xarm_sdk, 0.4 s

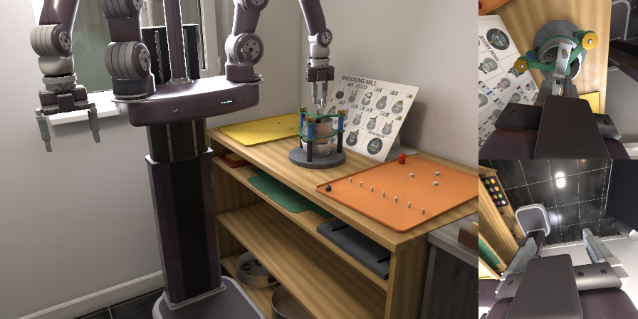R 273 -390 300, 0 0 -100, 0 -100 0, 94. L 89 481 234, 0 1 -100, -45 -89 -1, 24. Base. Camera 1229 -448 572, -83 42 -36, 47 88 -5
right.set_servo_cartesian([273.0, -389.5, 299.8, -180.0, 0.1, 0.0])
right.set_gripper_position(850)
left.set_servo_cartesian([89.1, 480.7, 234.4, -179.6, 0.2, -26.9])
left.set_gripper_position(214)
base.move(0.0, 0.0, 0.0)

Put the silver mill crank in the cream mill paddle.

right.set_servo_cartesian([273.0, -389.6, 299.8, -179.9, 0.1, 0.0])
left.set_servo_cartesian([85.8, 479.1, 218.9, -179.7, 0.3, -26.9])
left.set_gripper_position(1)
